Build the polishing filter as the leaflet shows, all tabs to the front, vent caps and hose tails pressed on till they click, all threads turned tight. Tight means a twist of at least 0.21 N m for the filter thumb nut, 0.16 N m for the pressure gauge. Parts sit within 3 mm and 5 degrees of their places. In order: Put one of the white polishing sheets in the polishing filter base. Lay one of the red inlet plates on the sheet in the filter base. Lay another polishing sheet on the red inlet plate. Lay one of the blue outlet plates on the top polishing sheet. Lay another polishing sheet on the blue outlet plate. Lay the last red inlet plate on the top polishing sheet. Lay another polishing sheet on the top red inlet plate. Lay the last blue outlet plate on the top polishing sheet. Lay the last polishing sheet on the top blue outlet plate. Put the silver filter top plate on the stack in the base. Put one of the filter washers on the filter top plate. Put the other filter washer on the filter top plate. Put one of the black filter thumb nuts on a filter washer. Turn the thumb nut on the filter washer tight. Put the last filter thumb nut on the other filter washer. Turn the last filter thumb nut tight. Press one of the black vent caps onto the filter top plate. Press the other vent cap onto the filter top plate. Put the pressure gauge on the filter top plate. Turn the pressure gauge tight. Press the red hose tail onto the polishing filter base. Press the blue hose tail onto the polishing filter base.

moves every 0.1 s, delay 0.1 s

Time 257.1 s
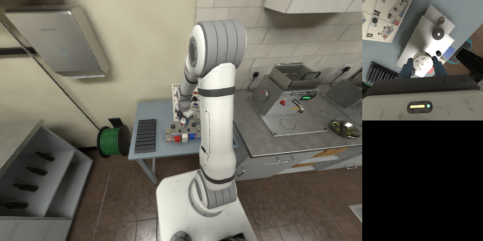C551 R504657375500600500561500421048e517526318

R500500500500560499500
R500500500500560499500
R500500500500561499500
R500500500500561499500
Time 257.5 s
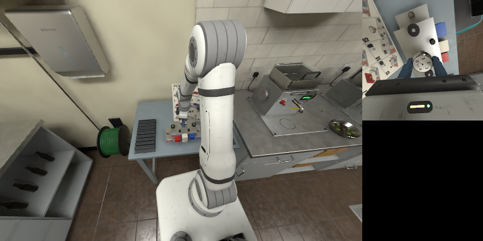C551 R504657375500600500477500403048e517526318

R500500500500561499500
R500500500500561499500
R500500501501561499500
R500500501501560499500
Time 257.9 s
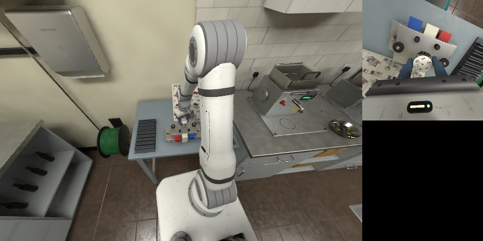C551 R504657375500600500409500458048e517526318

R500500501500560499500
R501500501500561499500
R501500501500561499500
R501500501500560499500
